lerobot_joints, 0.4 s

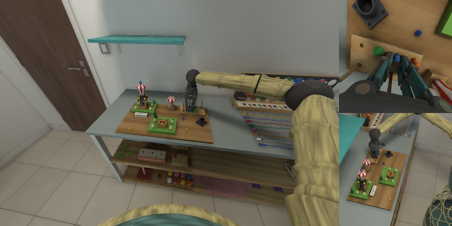R joints 104 35 75 90 102 84 -120, 824 -134 60, 0 -1 -100, 13 99 -1, 22. Torso joints 514. Camera 136 1 554, 78 1 -62, 1 -100 0
{"j1.pos": 104.1, "j2.pos": 34.9, "j3.pos": 75.0, "j4.pos": 89.7, "j5.pos": 101.6, "j6.pos": 83.7, "j7.pos": -120.0, "grip.pos": 20, "t1.pos": 513.6}

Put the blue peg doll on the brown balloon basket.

{"j1.pos": 104.0, "j2.pos": 34.9, "j3.pos": 75.0, "j4.pos": 89.7, "j5.pos": 101.6, "j6.pos": 83.7, "j7.pos": -120.4, "grip.pos": 0, "t1.pos": 513.6}
